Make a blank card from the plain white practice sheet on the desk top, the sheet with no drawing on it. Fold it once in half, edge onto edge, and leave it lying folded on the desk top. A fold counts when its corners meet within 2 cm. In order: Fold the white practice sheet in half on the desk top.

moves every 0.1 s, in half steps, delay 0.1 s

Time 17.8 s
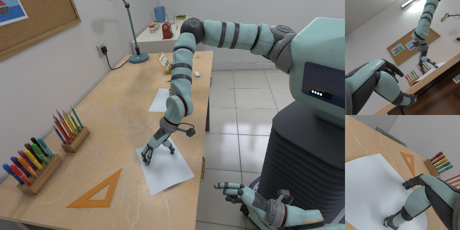C538 R472636365498600499408498461081t513494603i518589604m504589606e512552436 L520636327423548541549587491035t513493604i512428605m505463562e620611265

R504470502t499497501m500501500e506478497
R504482502t499497501
Rt500497500
Rm500501499
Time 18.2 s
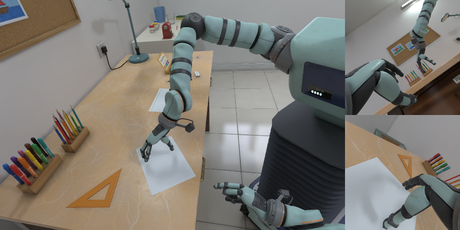C538 R472631365498600499408498461081t513491604i518589604m503589606e513548436 L520635326423548541549587491035t513493604i512428605m505463562e620611265

Rt500499500
hold
hold
R499508510 L503496510
R496520519500502500500 L506496521
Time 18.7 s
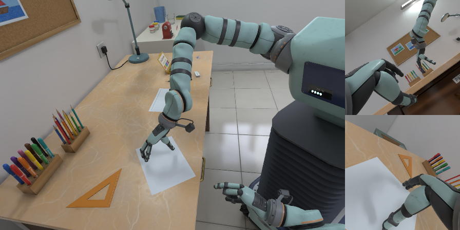C538 R472631365498600499408498461081t513489603i518589604m503590605e513548436 L520636327423548541549587491035t513493604i512428605m505463562e620611265

R497522514 L509498531
R500516504 L510498539
R502508500 L510498543
R504504502 L510498543
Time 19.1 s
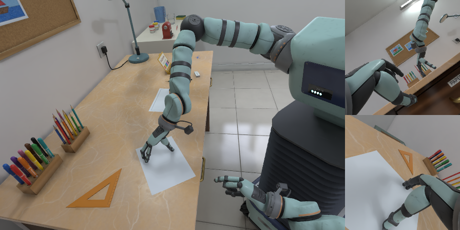C538 R471636368499600499408498461081t513489603i518589604m503590605e513550436 L521636333423548541549587491035t513493604i512428605m505463562e620614267

R506504503502494500500 L510498543
R509504507502486500500 L510498543
R513504511500478500500e503492512 L510498543
R516504514500470500500m500499501e504492516 L508496543498502500500
